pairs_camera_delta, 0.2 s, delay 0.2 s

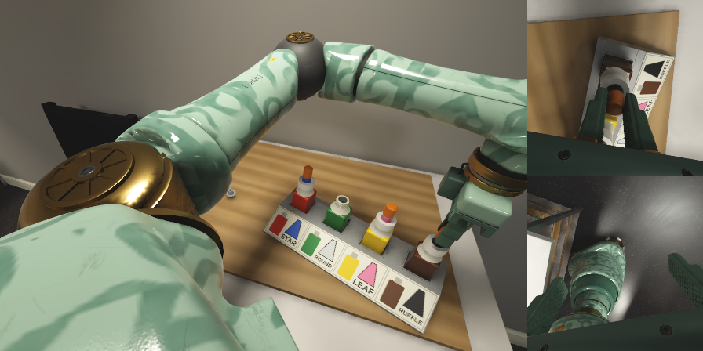R 403 329 -24, 0 74 67, 24 65 -72, 110. L 297 95 408, 0 74 67, -59 54 -60, 18. Base. Head 63 42. Camera 496, 0 -74 -67

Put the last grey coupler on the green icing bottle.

R: position x=+0 y=+0 z=+0 | L: position x=+0 y=-5 z=-4 rotation rx=+0.1 ry=-0.1 rz=+0.1 grip=+15 | base forward=+0 left=+0 turn_left=+0.0
